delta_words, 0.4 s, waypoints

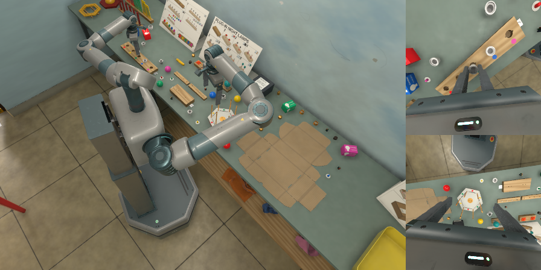R 54 1067 905, 0 100 0, -43 0 90, 128. L -448 1293 1478, 0 100 -1, 13 -1 -99, 28. Base. Camera 1364, 1 85 52, 100 -1 0

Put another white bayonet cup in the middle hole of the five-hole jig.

R right 0 tipaway 0 L left 1 away 1 tipaway 0 close 10
